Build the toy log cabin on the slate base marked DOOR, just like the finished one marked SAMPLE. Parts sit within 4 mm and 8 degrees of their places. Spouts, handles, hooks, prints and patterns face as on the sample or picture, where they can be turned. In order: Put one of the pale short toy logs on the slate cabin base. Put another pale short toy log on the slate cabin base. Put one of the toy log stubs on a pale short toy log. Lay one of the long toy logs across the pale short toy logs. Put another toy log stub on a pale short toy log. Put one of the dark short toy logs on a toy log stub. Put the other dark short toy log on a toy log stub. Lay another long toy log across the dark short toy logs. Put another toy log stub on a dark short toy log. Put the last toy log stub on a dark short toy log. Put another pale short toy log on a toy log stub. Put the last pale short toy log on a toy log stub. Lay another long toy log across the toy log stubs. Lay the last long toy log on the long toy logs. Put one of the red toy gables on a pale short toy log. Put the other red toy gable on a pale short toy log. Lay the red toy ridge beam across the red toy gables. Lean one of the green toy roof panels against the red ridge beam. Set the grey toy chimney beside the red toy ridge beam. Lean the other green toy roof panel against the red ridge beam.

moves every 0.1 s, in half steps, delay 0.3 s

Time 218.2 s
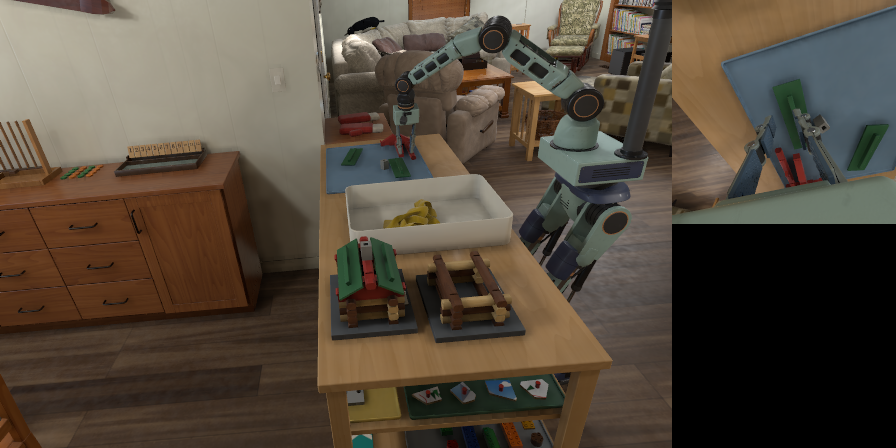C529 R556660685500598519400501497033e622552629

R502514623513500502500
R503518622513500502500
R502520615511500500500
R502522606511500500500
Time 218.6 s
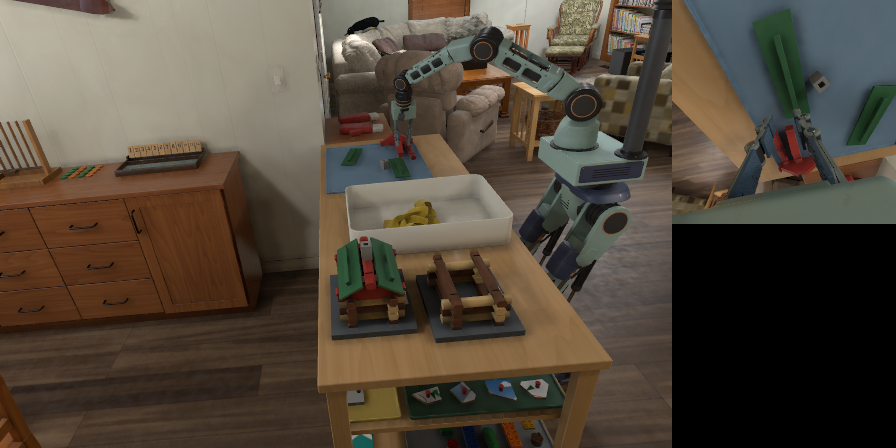C529 R556662713500596527400501497033e619562642

R501524588510500502500
R500522566508500503500
R499518542
R498512524504500502500
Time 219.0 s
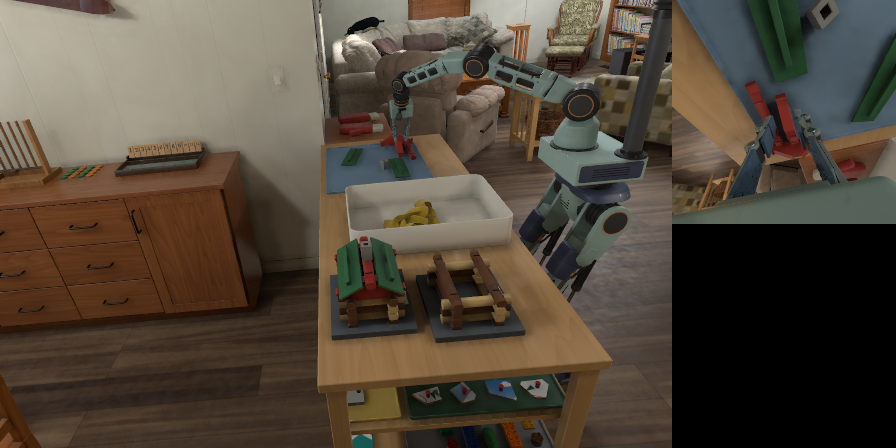C529 R557666738500594535400501497033e618577656

R498506510
hold
hold
hold
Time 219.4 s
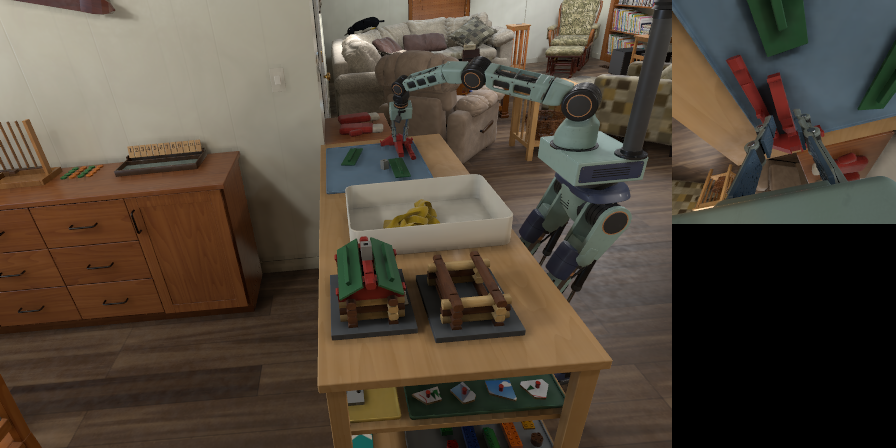C529 R557670749499592538400500498033e619588662

R500522508
R500540517
R501546518
R498534513500498500467
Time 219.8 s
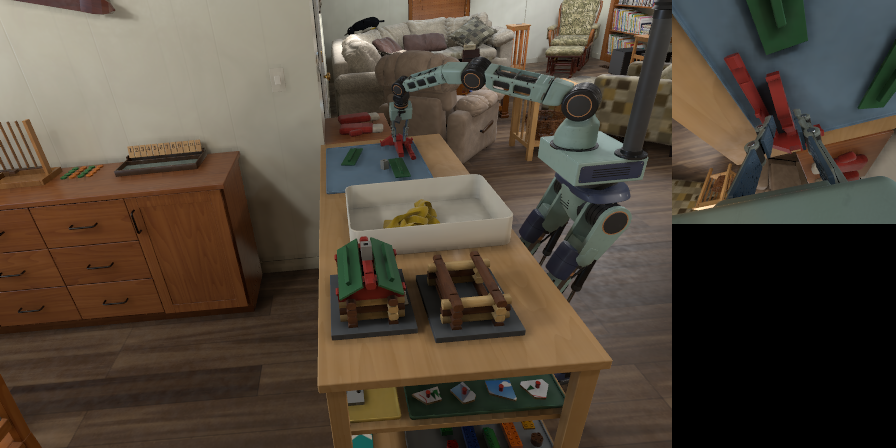C529 R557670749499592539400500498033e619587662

R500518508
R500508506
hold
hold
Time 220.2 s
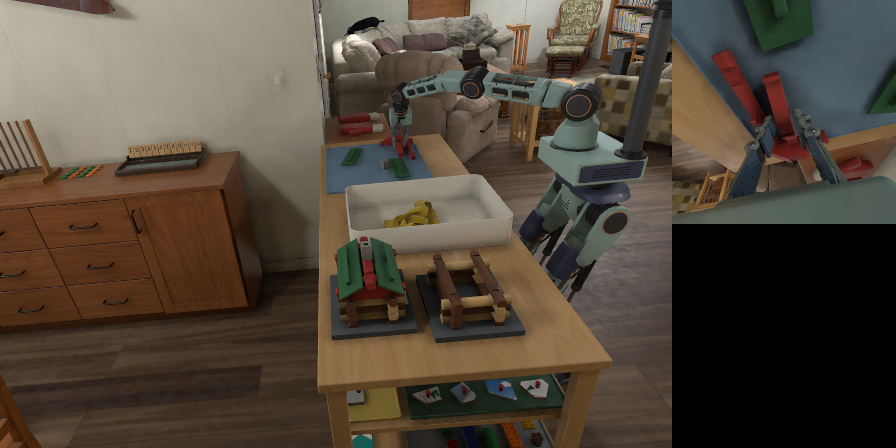C529 R557678752499592539400500497033e620597666

hold
hold
R499480493
R499460482497496500500
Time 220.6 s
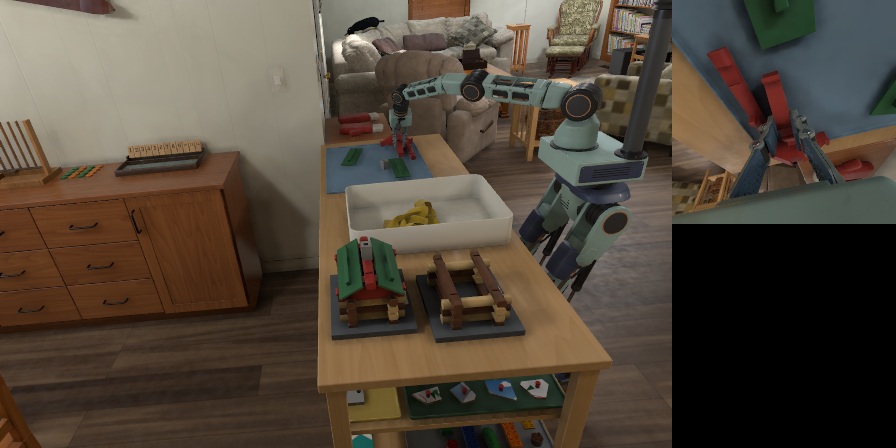C529 R557679753499592539400500497022e620599667

R501448455497490500500
R506456425497486497500
R505460395496482496500
R505464381493482496500
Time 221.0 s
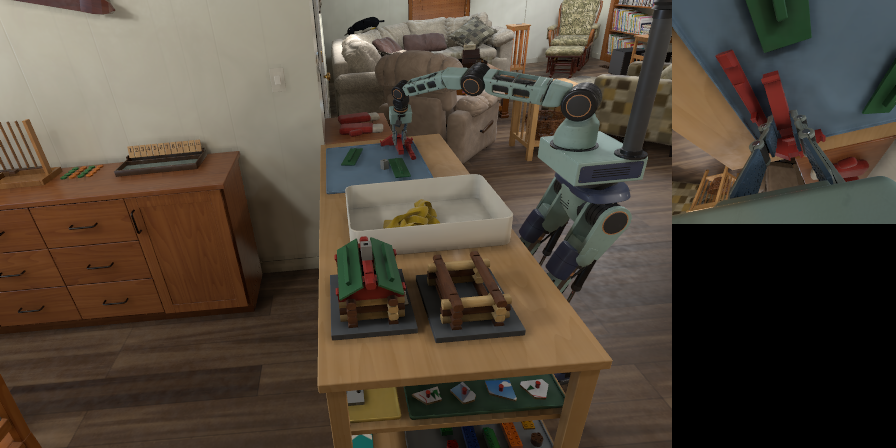C529 R557674750498593538400500494022e620593665

R508468379493480496500e520402434
R510472377493480496500e525412437
R508474376494480497500e527424438
R505476376494480497500
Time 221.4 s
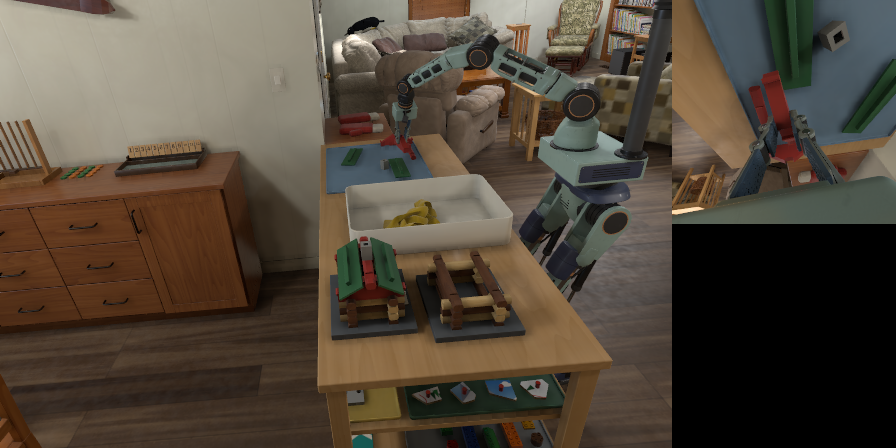C529 R558665727494594535402501481022e620567650

R505476376496480496500
R507476374494480497500
R507476374494478497500
R507476377494478497500
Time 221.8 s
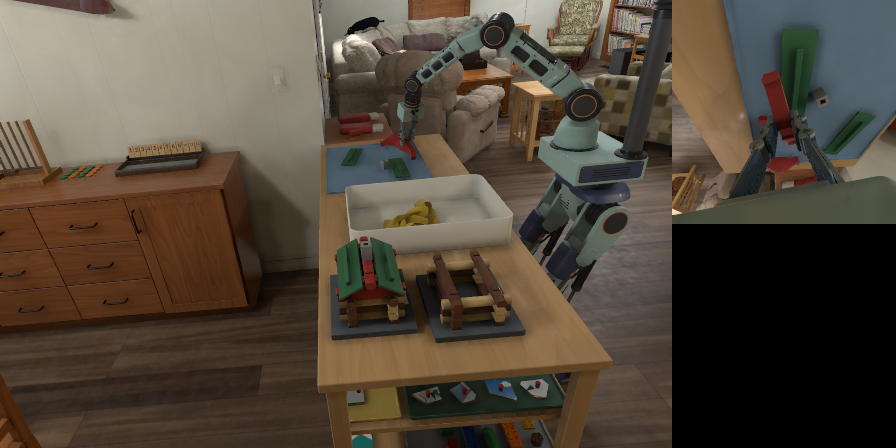C529 R560660700490595531406502465022e626549636

R504476377496480498500
R504474377496480498500
R504474377497478497500
R505476376497478500500
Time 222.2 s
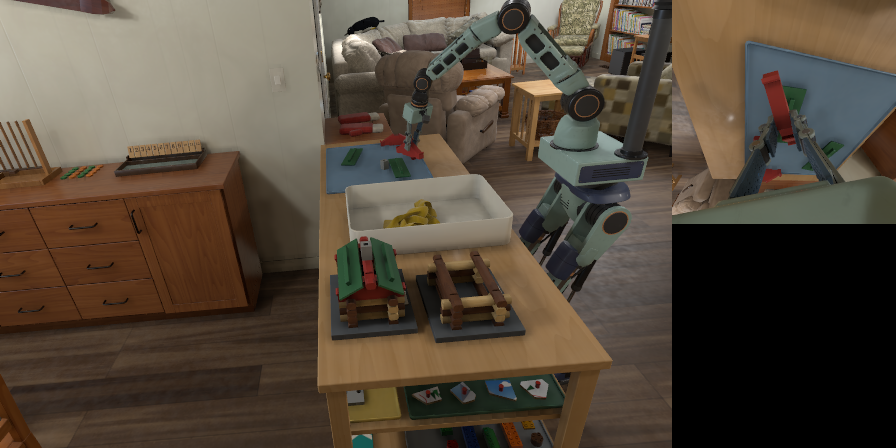C529 R562654673486596526413501450022e634538623

R505476376497480500500
R505474376497480500500
R504474377497478500500
R504476374497478500500
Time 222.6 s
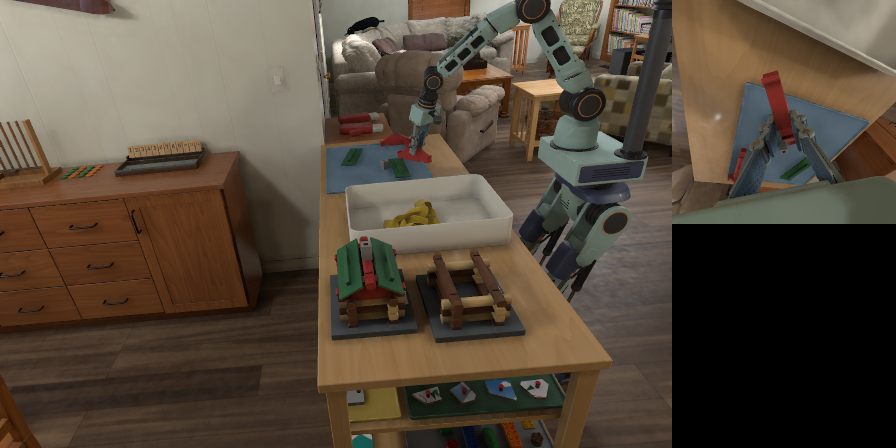C529 R563649645482596522423501437022e643531613

R504478374497478500500
R505480376499478501500
R505486373499480501500
R505494373499480501500
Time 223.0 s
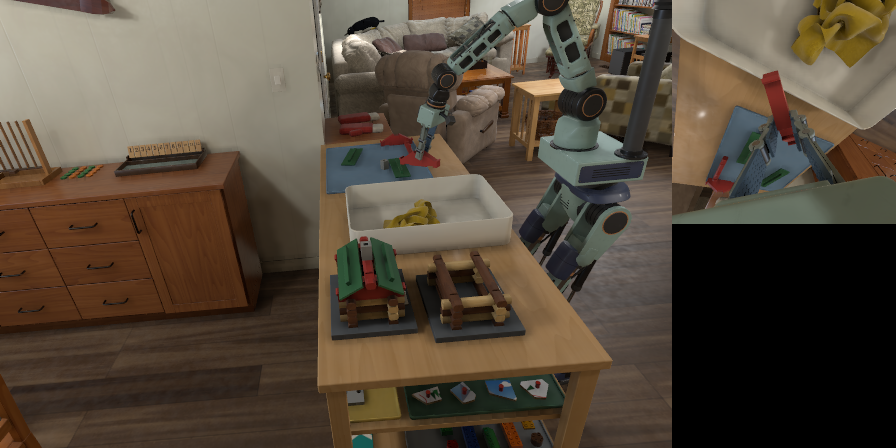C529 R565643618479596518434500425022e651527605

R504500374499478501500
R504502374500478503500
R505502373500478503500
R505500373500478503500
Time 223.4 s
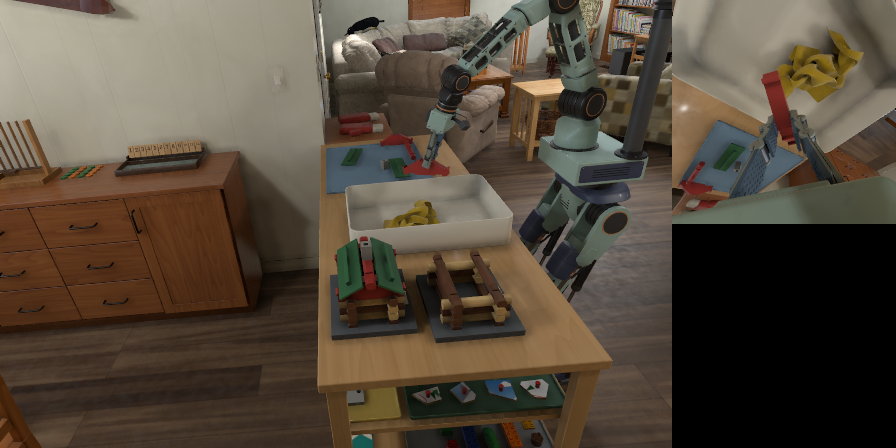C529 R566641591475596514447499415022e655525598

R505500376498478504500
R505500376498478504500
R505500373500478503500
R505502373501478504500
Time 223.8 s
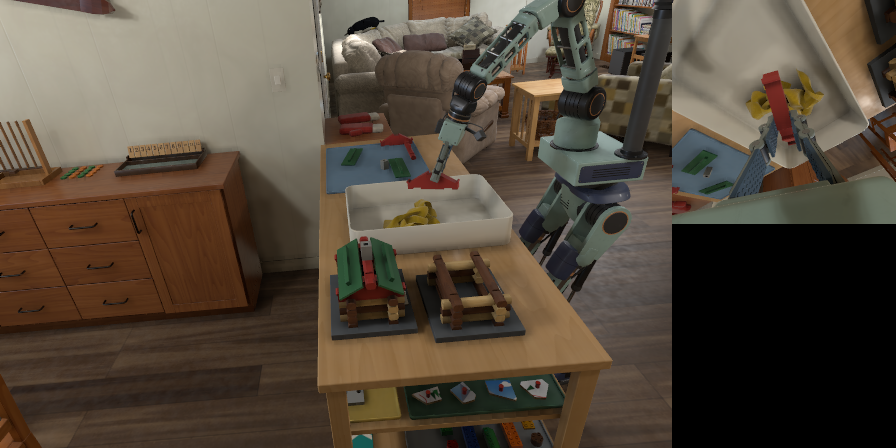C529 R568641563472595510462499408022e654527590

R505502373500480506500
R507500371500480506500
R505502376501478504500
R505504376501478504500
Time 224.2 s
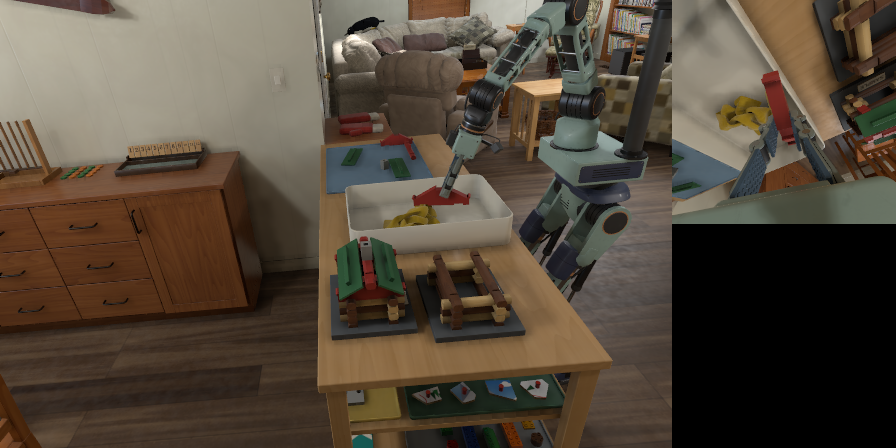C529 R570642535468594506477498403022e653532580

R505506381500480506500
R505506387500480506500
R503514411500484506500e487542460
R501522435501486504500
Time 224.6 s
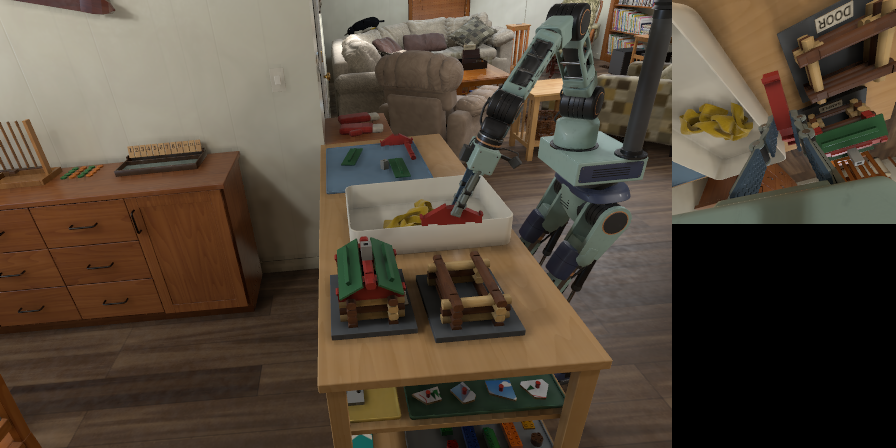C529 R571642508464593502493499400022e650540567

R501522463
R502518482499496501500
R502510493
hold
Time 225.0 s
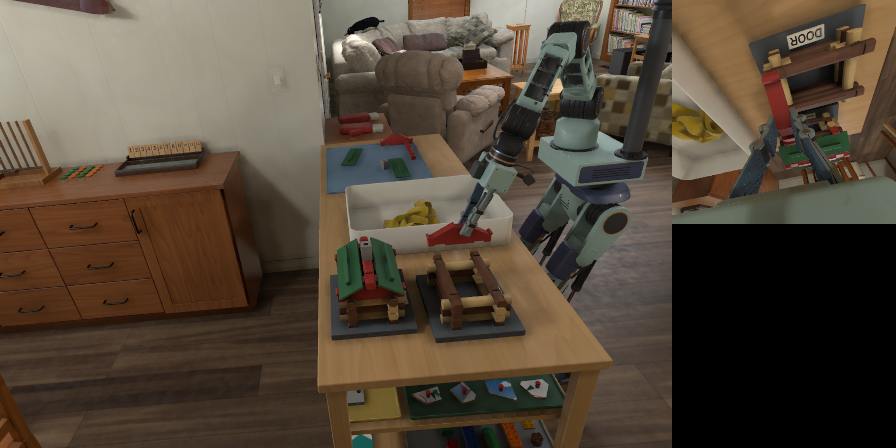C529 R572646490462592499504501400022e648550558

hold
hold
R500524503
R500546503
R500544503
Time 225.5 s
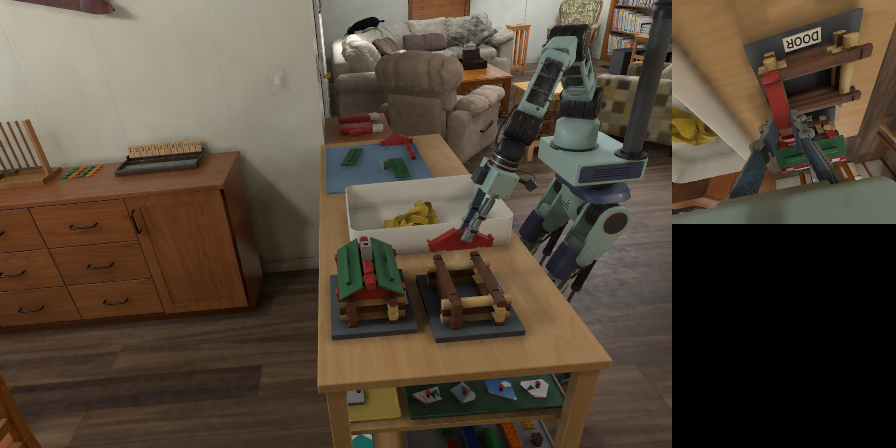C529 R573648488461592498505500400022e648552556

R500526500
R500518500
R500518500
R501516501
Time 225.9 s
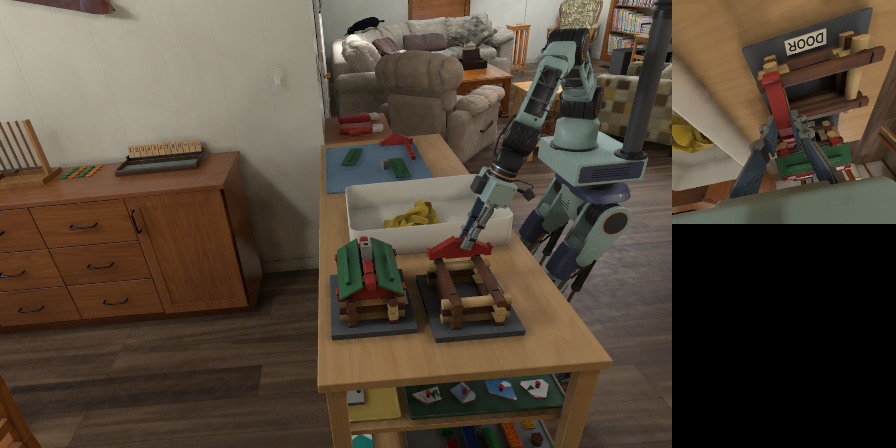C529 R573655488461592498505500400022e647554554

R501510501
R500504500
hold
hold
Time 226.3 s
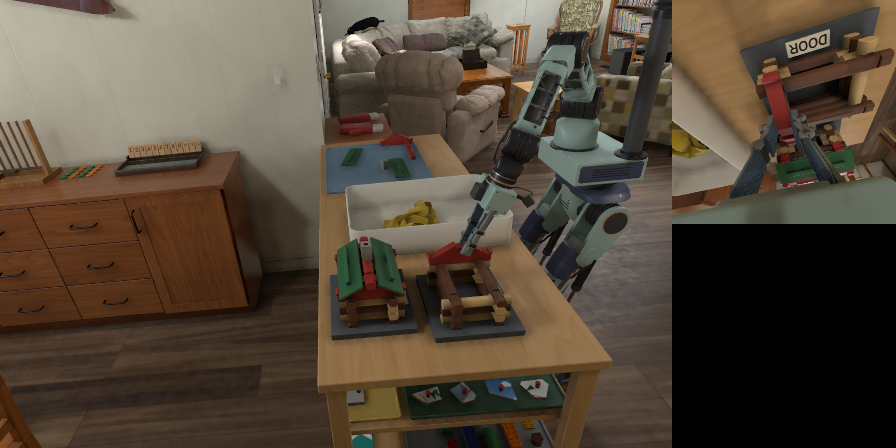C529 R573659488461592498505500400022e646555553

R500502500500500500517
hold
hold
hold
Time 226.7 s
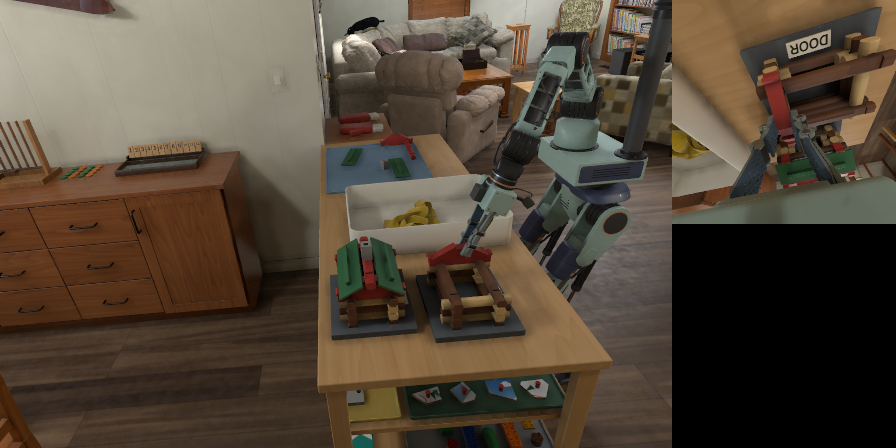C529 R573659489461592498505500400022e646556553

R504488502
R513470502
R521448508
R529428519
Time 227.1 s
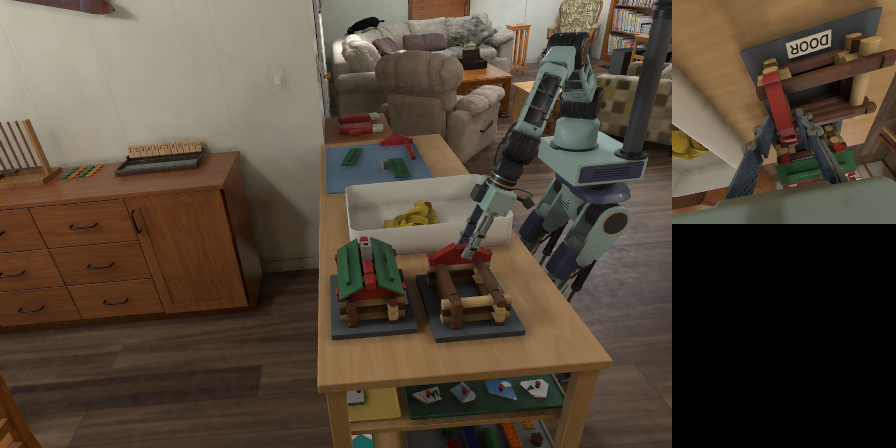C529 R573660489461592498505500400039e646556553

R526434550501500501493
R511460589500500503500
R498482616500500503500
R496490623
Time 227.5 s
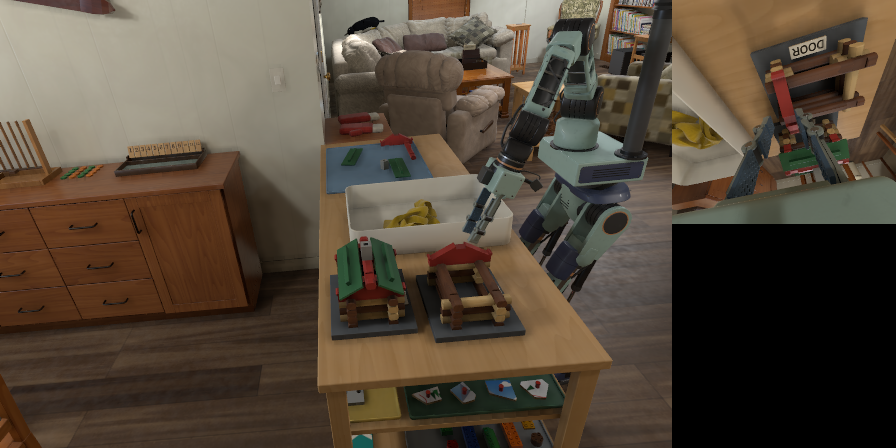C529 R578647492461592498505500400039e650548557

R498496622501500501500
R496502623503502503500
R495506622501502504500
R495508622
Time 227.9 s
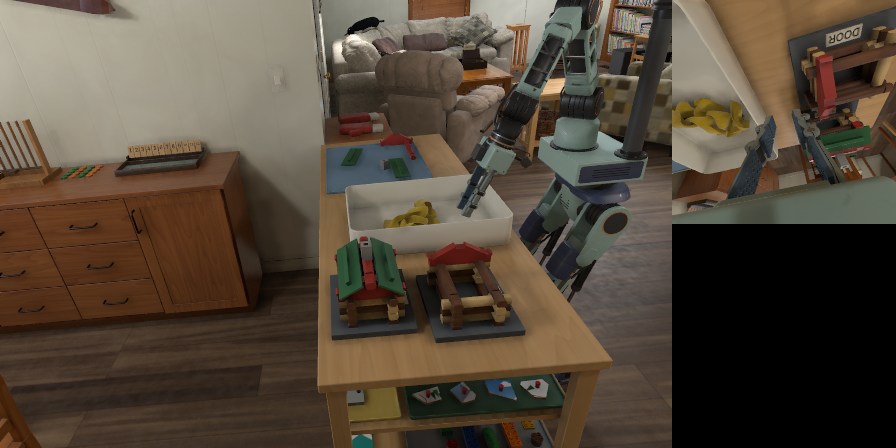C529 R578643517458591497506500400032e656534571

R495510622501500501500
R496512620501500501500
R498512619500500503500
R496510620
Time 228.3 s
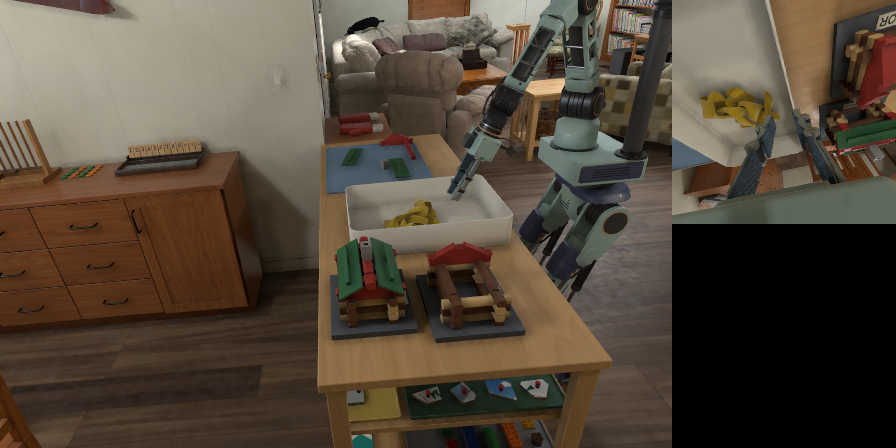C529 R576644543456590498505500400032e661527584

R495510622501502501500
R495512622503502503500
R496512620501500504500
R496510623
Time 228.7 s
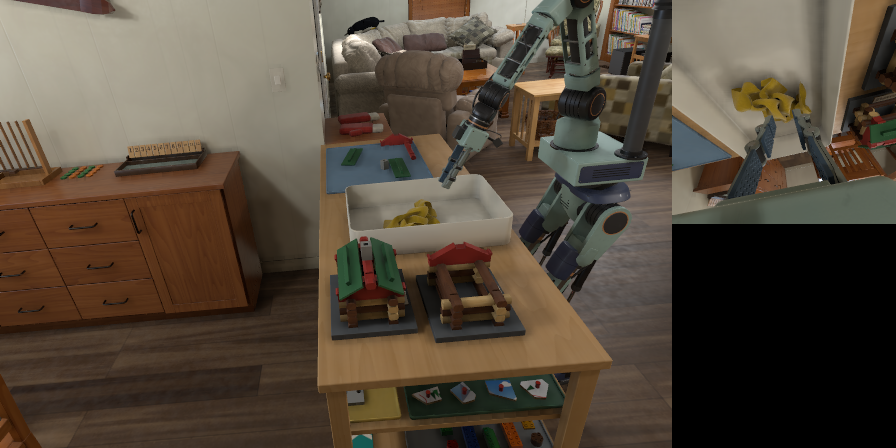C529 R575647570454589497505499400032e664523595

R496510617500502503500
R496510606
R497508598501500501500
R495508596501500501500e495504558
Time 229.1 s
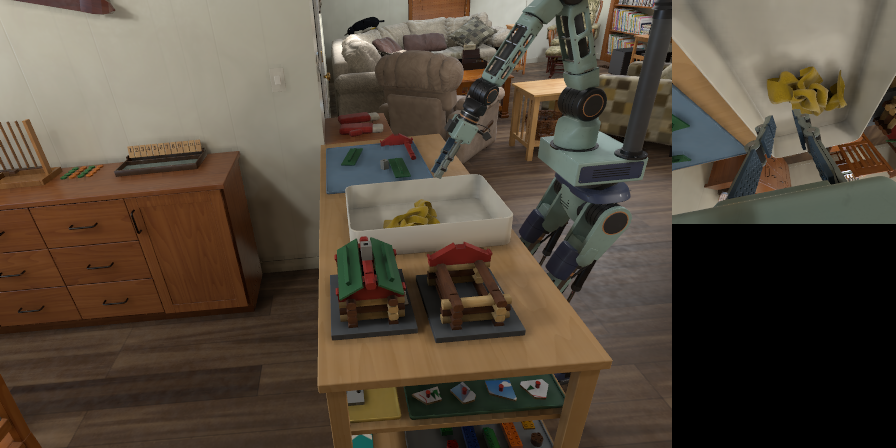C529 R574649596452588497505500400032e664521606

R497508595500502503500e497506561
R497508595e500508569
R498510605500500503500e504514579
R498510613500500503500e508518589
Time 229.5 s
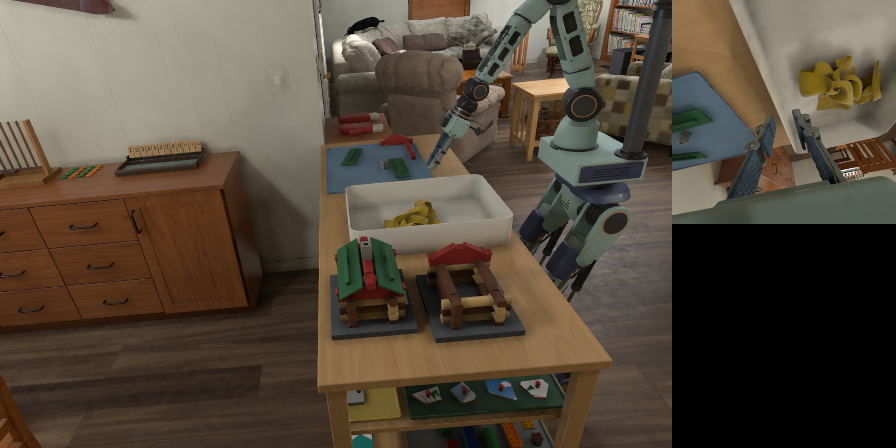C529 R572651617450587497505500400032e662522619

R499510617501500504500e515524594
R498510622e521530597
R497512624500500503500e524536594
R497512624500500503500e525538590
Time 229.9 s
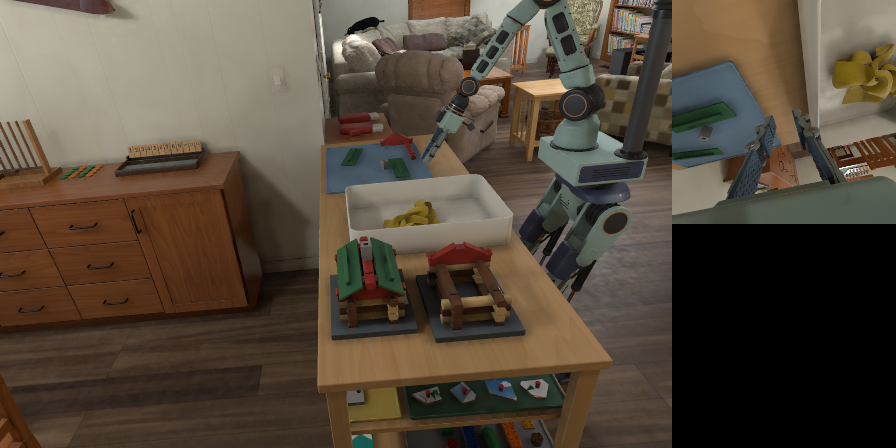C529 R571653639449586497504499400032e663525636

R496512623501502504500
R498512622501502504500
R498512622
R498512622500500503500
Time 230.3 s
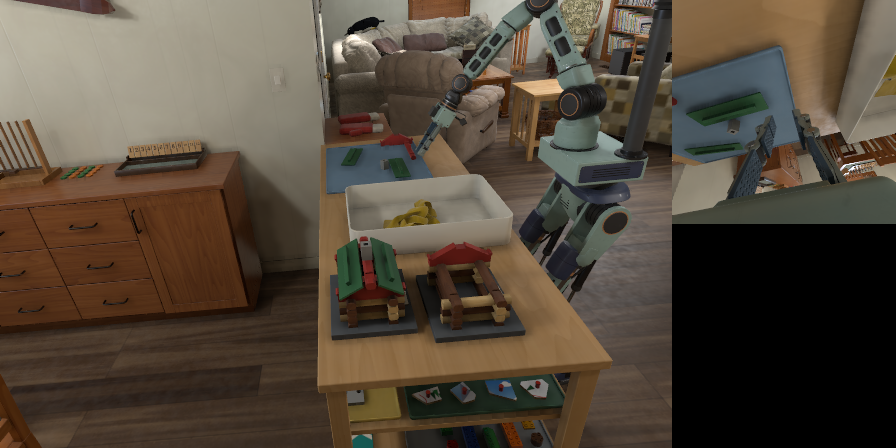C529 R570656666447585497505499400032e667532657

R498512622501500504500
R498512622501502504500
R498512619500502503500
R498514619500502503500
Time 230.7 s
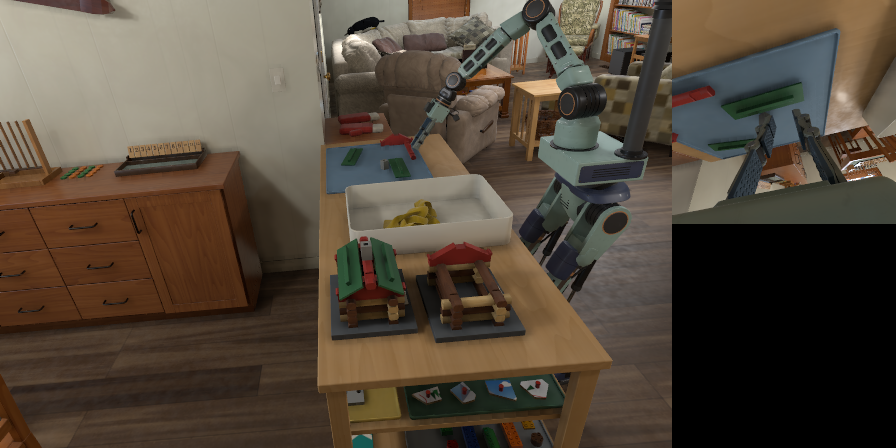C529 R568658693445583497505499400032e672543673

R498520622501502504500
R496524617501500504500
R495526613501500504500
R495526602501502504500
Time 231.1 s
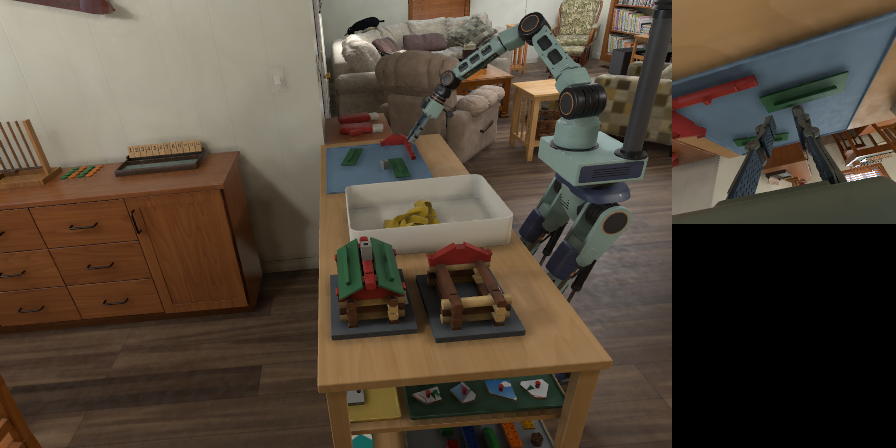C529 R567661719443582497504499400032e675557686

R495522585
R497516566
R498510544
R499504525
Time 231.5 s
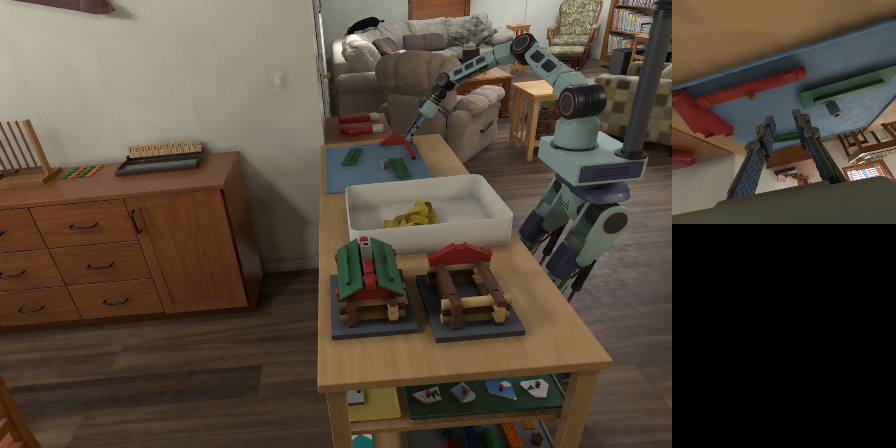C529 R566667743441580496504498400032e673576695

R500502511501500501500
hold
hold
hold
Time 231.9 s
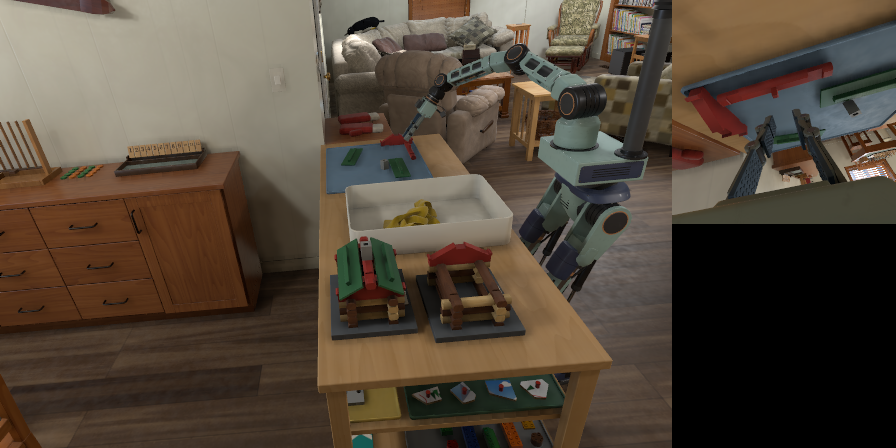C529 R566669751440580497504499400032e669585696

hold
hold
B500496500
B500490500
B500483500
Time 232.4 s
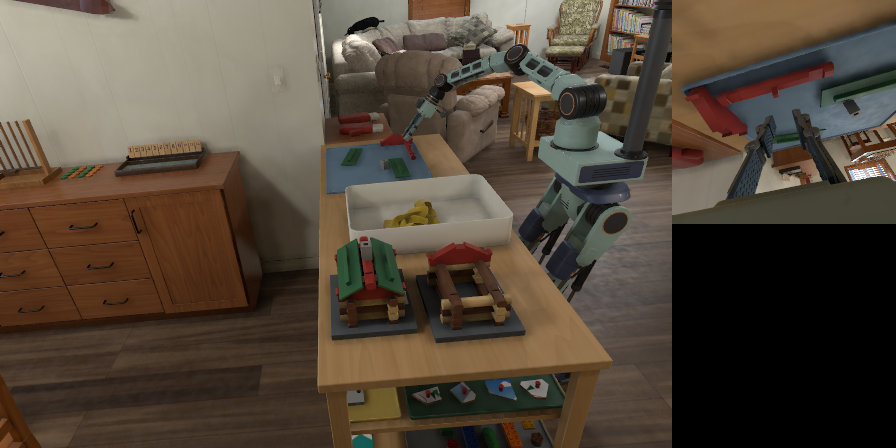C529 R566669751440580497504499400032e669585697

B500477500
R499500501 B500473500
B500469501
B500467501
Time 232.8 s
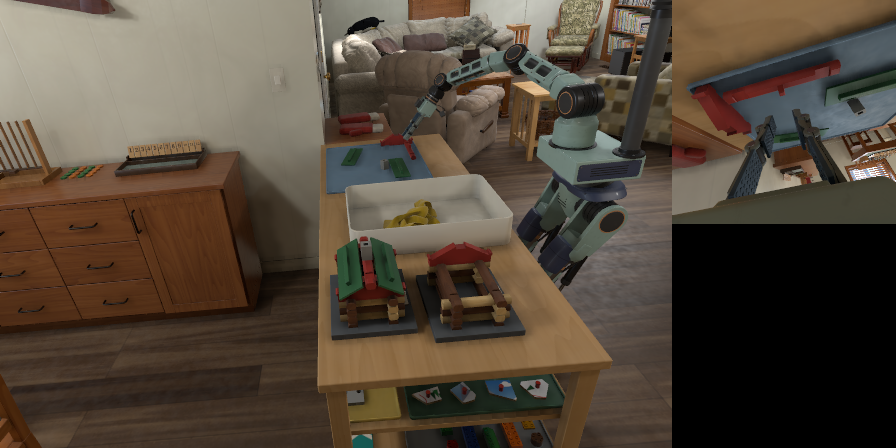C529 R566669755440580497504499400032e669585701

B500466500
B500468500
B500471500
B500475501
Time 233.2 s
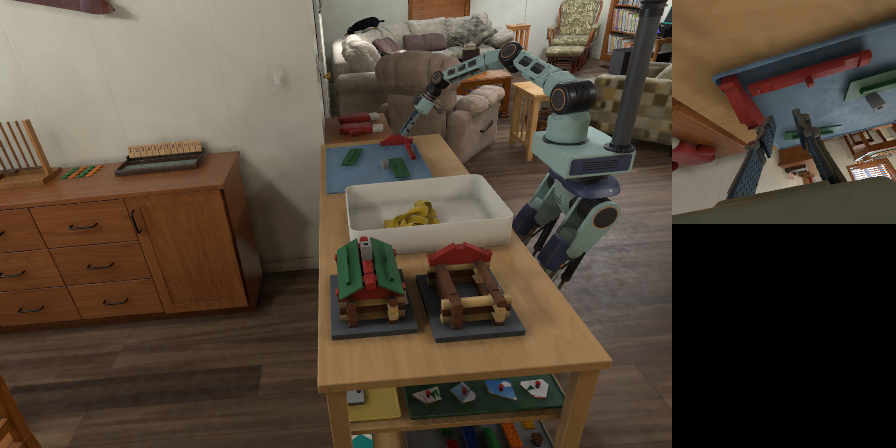C529 R565669768440580497504499400032e668585713

B500480501
B500486500
B500493500
hold
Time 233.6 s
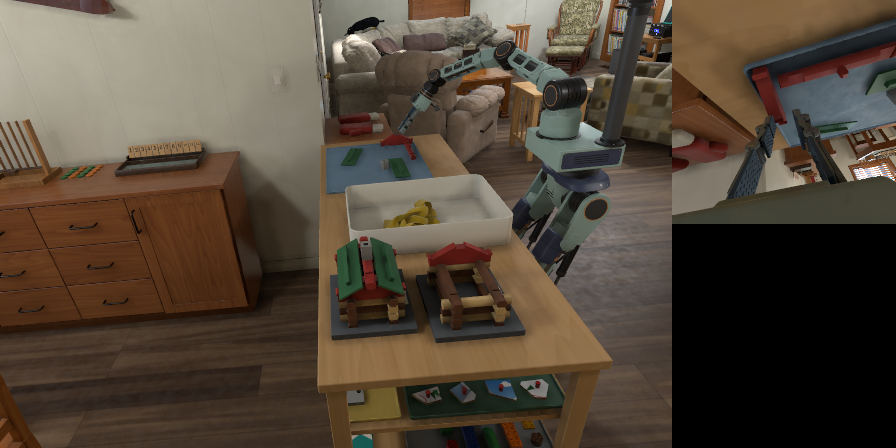C529 R564669781440580497505499400032e667585726

hold
hold
hold
R500502500
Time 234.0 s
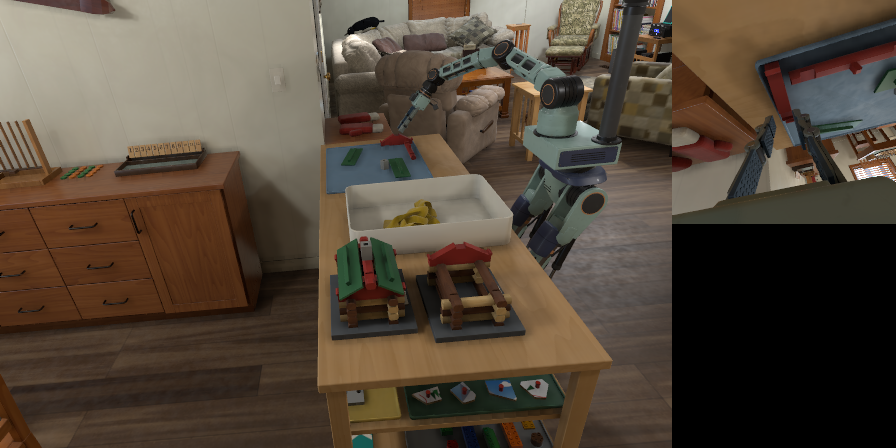C529 R564669785440580496505499400032e667585730

R500508497
R499516496
R489528497
R476536498
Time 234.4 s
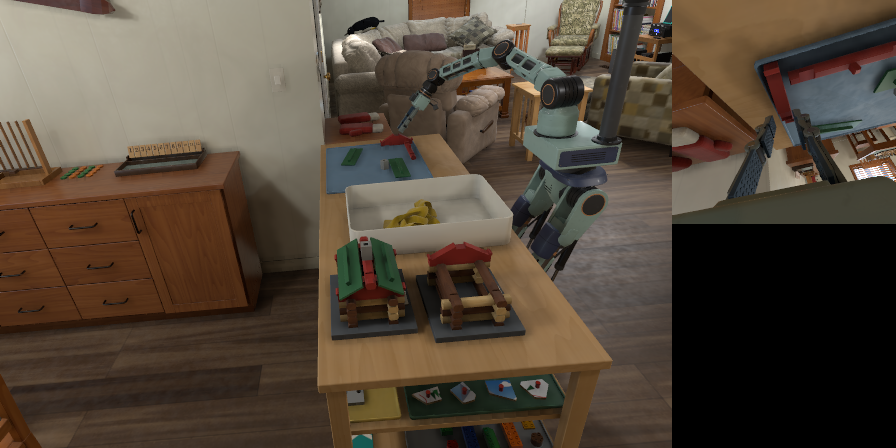C529 R564669784440580497505499400032e667585730

R472538499
R477532500500500500468
R486520500
R494510500
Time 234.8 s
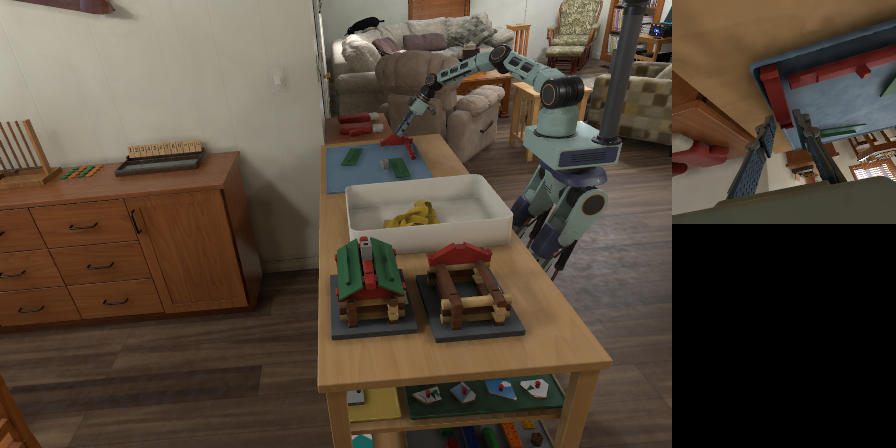C529 R560675784440580496505499400032e664589730

R497502500
hold
hold
R499480499
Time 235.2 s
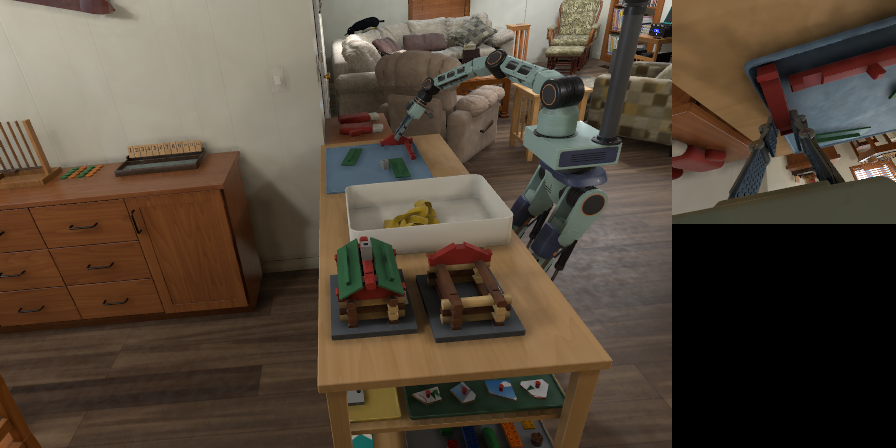C529 R558679784440580496505499400022e661594730

R499456493
R501438469
R503438436
R503448408
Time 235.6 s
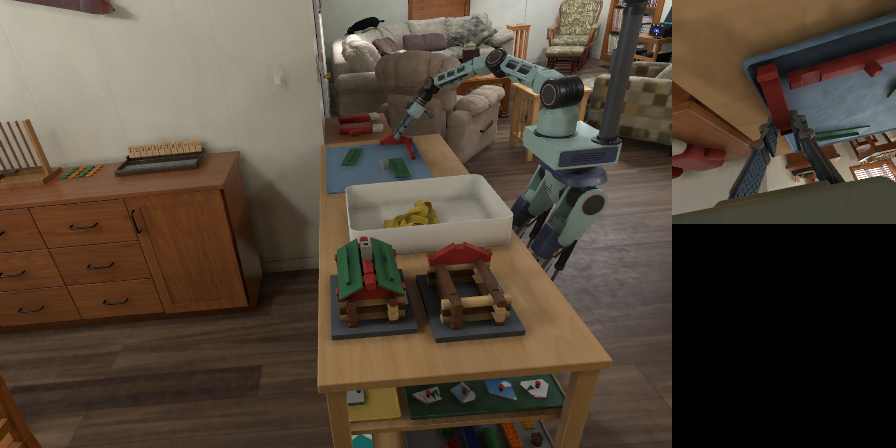C529 R557676783440580496505499400022e661593730

R505460387500498500500
R504470377
R503474373
R504480374
